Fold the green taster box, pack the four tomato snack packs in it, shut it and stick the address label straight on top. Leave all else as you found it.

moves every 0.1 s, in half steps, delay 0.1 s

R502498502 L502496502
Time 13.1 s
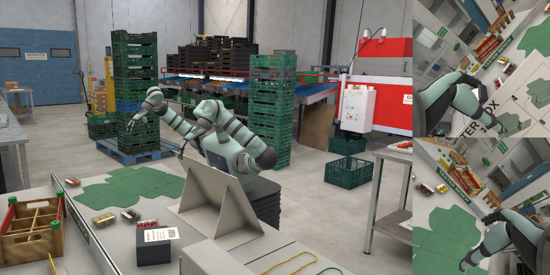C513 R415586642500600500417500444081t513490603i518589604m503590605e429569725 L483590561500600500583500556081t513510603i518411604m503410605e559592556

R502492504 L502492504
R504482504e506486500 L504482504e504484504
R506470504498500502500e510470503 L506470504498500502500e510468508
R508458506e512458503 L508458506e512456509
R506454506e514452501 L506454506e509448510
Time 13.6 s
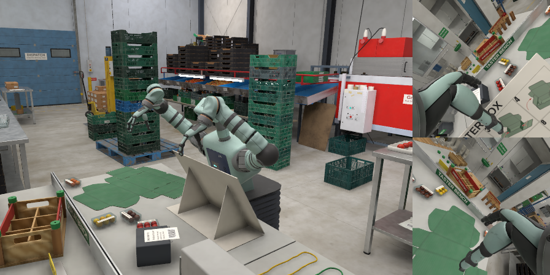C513 R415580642499600499417499444081t513490603i518589604m503590605e432563726 L484584561499600499583501556081t513510603i518411604m503410605e561585558

R502448504e516448499 L502448504e505444512
R500446502e518448497 L500446502e501446510
R498450502e516452497 L500448502e501450510
R500460502e512458499 L500458502e504456508
R502462502e510460499 L500460502e504458508
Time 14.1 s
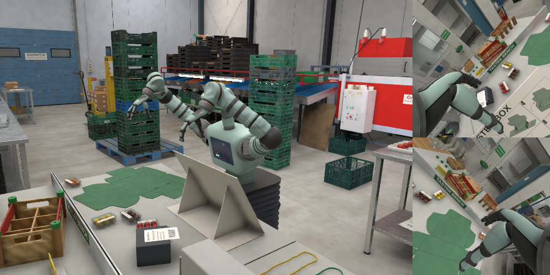C513 R416566643499600500417499444081t513490603i518589604m503590605e437548727 L485570561499600500583501556081t513510603i518411604m503410605e563570561

R502460502e510460499 L500460504e504458508
R500460502e510460497 L502460504e504458508
R500462502e510460499 L502460502e504460506
R500460502e510458499 L500458502e502458508
R500458502e512458497 L500458502e502456508
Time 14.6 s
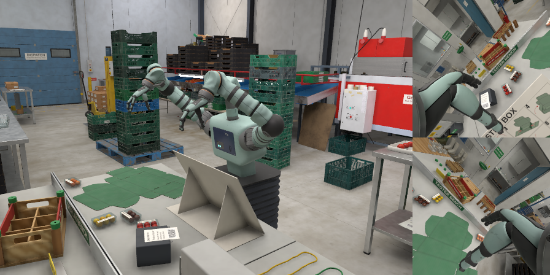C513 R416555643499600499417499444081t513490603i518589604m503590605e441536727 L485560561499600500583501556081t513510603i518411604m503410605e565557564

R500462502e510462497 L500460502e502460506
R500462502e508462496 L500462502e500460506
R500460502e508460496 L500460502e502458506
R500458502e510458497 L500458502e500456508
R500458504e510460495 L500458502e500458508
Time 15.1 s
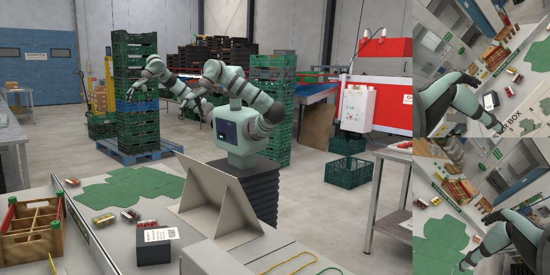C513 R415545642499600499417499444081t513490603i518589604m503590605e444524727 L484549561499600499583501556081t513510603i518411604m503410605e566545566

R500464504e506464494 L500462502e498462506
R500464502500500500500e506464494 L498462502500500500500e498462506
R500462500e508462492 L498462502e498460506
R498466500e506464494 L500466502500500500500e500462504
R498474502500500500500e502466498 L500472502e502464502
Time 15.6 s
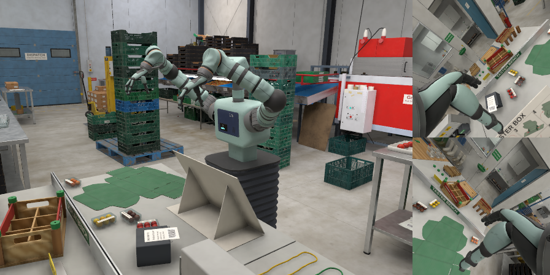C513 R415535642500600500417500444081t513490603i518589604m503590605e446513726 L484539561500600500583500556081t513510603i518411604m503410605e566534567

R500484502e502476498 L500482502e502476502
L500494502500500500500
hold
hold
hold
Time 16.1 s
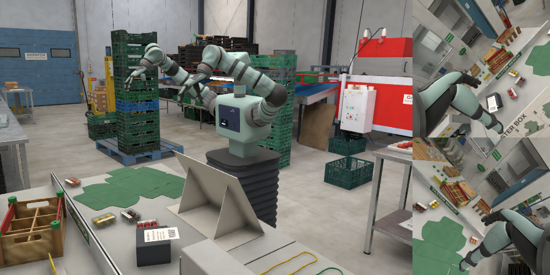C513 R414534642500600500417500444081t513490603i518589604m503590605e446510726 L483538560500600500583500556081t513510603i518411604m503410605e567531568

hold
hold
Li499500500m500507500
R502496504 Li497500500m500525495
Li496500500m501545478
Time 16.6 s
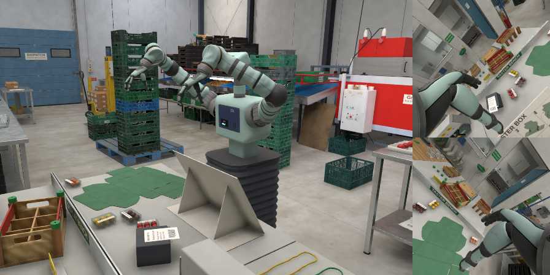C513 R415534642500600500417500444081t513490603i518589604m503590605e446510726 L483537561500600500583500556081t513510603i517411604m503419605e567531568

Li496500500m502545461
Lm501528463
Lm500510477
Lm501502494
Lm500501497
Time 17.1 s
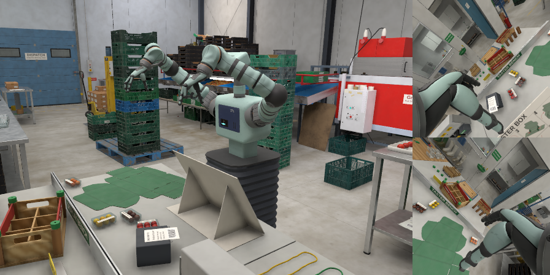C513 R415534642500600500417500444081t513490603i518589604m503590605e446510726 L483538561500600500583500556060t513511603i513412604m505463564e567531568

hold
Ri499500500m500493500
Ri497500500m500474495
Ri496500500m501455478 L502496504
Ri496500500m502455461
Rm501472463
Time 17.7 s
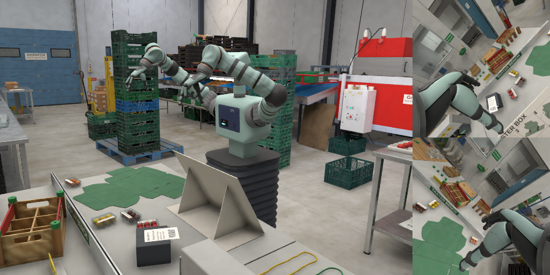C513 R415534642500600500417500444070t513490603i515589604m505555594e446510726 L483538561500600500583500556060t513511603i513412604m505464563e567531568

Rm500491478
Rm501498492
Rm500499497
R502496498498498500500t500503501i500497501 L498496502t500497501i500503501
R509490482490488499500t500508501i500492498 L488496495t500492501i500508499
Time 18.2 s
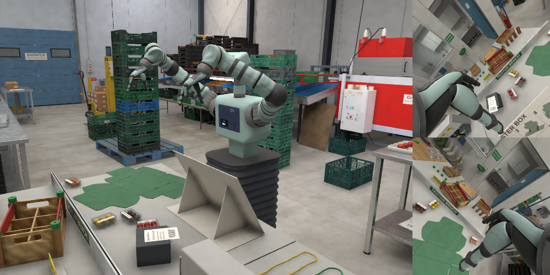C513 R415534642500600500417500444060t513489603i513588604m505537564e446510726 L483537561500600500583500556060t513511603i513412604m505464563e567531568

R516486467484476499500t500511497i500488493 L481496489t500489497i500512493
R520484461480474501500t500511493i500488489 L486498493t500489493i500512489
R522480461478474501500t500511488i500489488 L496498500t500489488i500510487
R524476463476476499500t500510488i500490492 Lt500490488i500510492
R526472463474476501500t501512492i500497496 Lt501488492i500504496
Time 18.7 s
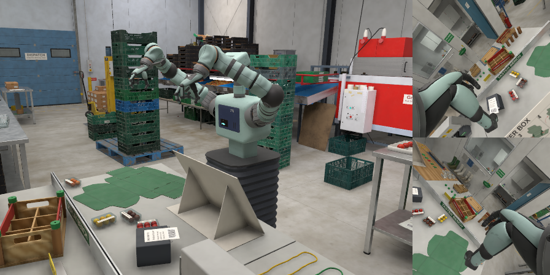C513 R419530631502599483431489429035t513505596i513570594m505536563e443515725 L480538558500600500583500556035t513495596i513430594m505464563e564531568

R526472465474478501500t500505496i500498499 Lt500495496i500503499
R521472471476482499500t500503499i500497500 Lt500497499i500503500
R511482485486490499500i500499500 Li500501500
R504494496t500506499i501494499m500500498 Lt500494499i501505499m500500499
R502496502498498500500t500502500i500499500m500500499 Lt500498500i500501500m501500500
